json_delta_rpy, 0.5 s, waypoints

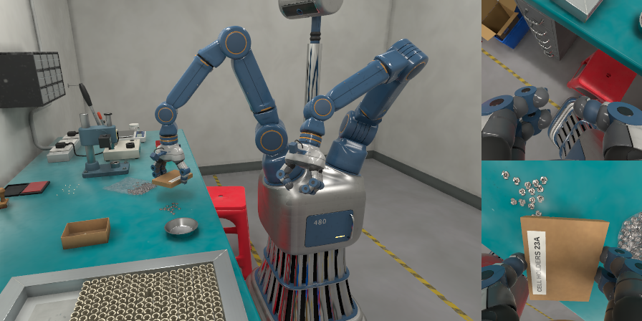R 6 -527 79, 0 0 -100, -70 -71 0, 80, tips 0 -51 116, 15 51 117, -16 51 117. L 348 -213 139, 29 -37 -88, -79 -62 0, 25, tips 0 25 108, 15 -23 109, -16 -23 109. Camera 1087 -560 486, -92 24 -32, 25 97 -1

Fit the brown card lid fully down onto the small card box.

{"right": {"position": {"x": 122.1, "y": -138.9, "z": 6.1}, "rotation": {"roll": -0.1, "pitch": -0.1, "yaw": -24.7}, "grip": 0.57, "thumb": {"thumb_x": 0.0, "thumb_y": 8.8, "thumb_z": 0.0}, "index": {"index_x": 0.0, "index_y": -7.6, "index_z": 0.0}, "middle": {"middle_x": 0.0, "middle_y": -8.5, "middle_z": 0.0}}, "left": {"position": {"x": 0.0, "y": -0.2, "z": -0.1}, "thumb": {"thumb_x": 0.0, "thumb_y": 0.1, "thumb_z": 0.0}, "index": {"index_x": 0.2, "index_y": -0.4, "index_z": -0.3}, "middle": {"middle_x": -0.1, "middle_y": 0.7, "middle_z": -0.1}}}
